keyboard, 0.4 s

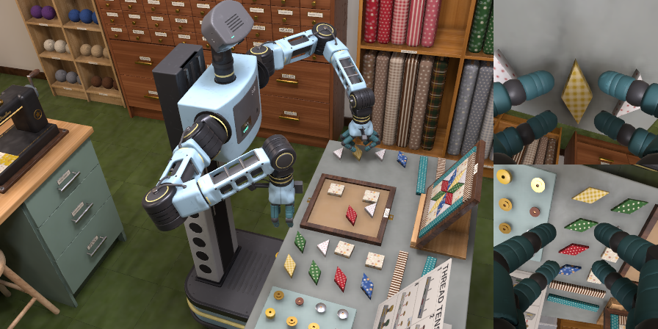R 4 987 945, 0 100 0, 12 0 99, 30, tips 19 -23 131, 19 23 131, -19 23 131, -19 -23 131. L 299 1199 1456, 0 100 -1, -100 0 3, 29, tips 19 23 109, 19 -22 109, -19 -22 109, -19 23 109. Base. Camera 1250, -6 64 76, 100 10 0

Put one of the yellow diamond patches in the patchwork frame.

L> f6 w17 q1
